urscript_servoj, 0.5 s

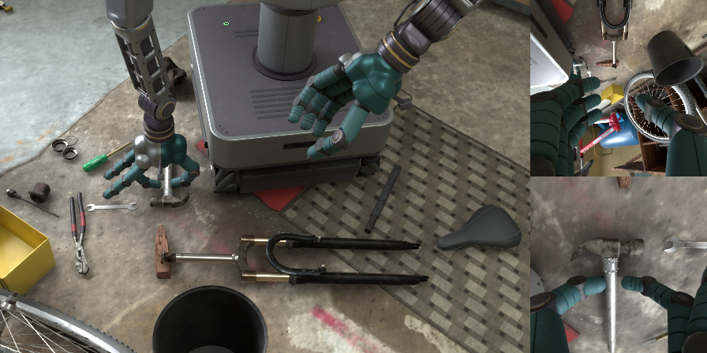R joints 55 117 -15 58 7 -11 41, 230 -408 11, 0 -2 -100, -8 -100 2, 26, tips 0 -37 207, 37 163 208, 0 17 211, -37 163 207. L joints 21 78 15 106 129 1 25, 536 -76 502, 2 -58 -81, 99 -11 11, 70, tips 0 50 232, 37 -48 235, 0 -48 235, -37 -47 234. Torso joints 16. Camera 1372 -421 1402, -62 18 -76, 20 98 7
servoj([0.9646, 2.0437, -0.2587, 1.0040, 0.1164, -0.1958, 0.7196]) # right
rq_move(222) # right
set_thumb([0.000, -0.037, 0.207]) # right
set_index([0.037, 0.163, 0.208]) # right
set_middle([0.000, 0.017, 0.211]) # right
set_ring([-0.037, 0.163, 0.207]) # right
servoj([0.3671, 1.3654, 0.2552, 1.8519, 2.2440, 0.0199, 0.4420]) # left
rq_move(167) # left
set_thumb([0.000, 0.050, 0.232]) # left
set_index([0.037, -0.048, 0.235]) # left
set_middle([0.000, -0.048, 0.235]) # left
set_ring([-0.037, -0.047, 0.234]) # left
set_torso([0.016])

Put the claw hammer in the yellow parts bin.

servoj([0.9573, 2.0506, -0.2701, 1.0001, 0.1260, -0.2072, 0.7209]) # right
rq_move(225) # right
set_thumb([0.000, -0.035, 0.209]) # right
set_index([0.037, 0.165, 0.206]) # right
set_middle([0.000, 0.016, 0.211]) # right
set_ring([-0.037, 0.165, 0.207]) # right
rq_move(166) # left
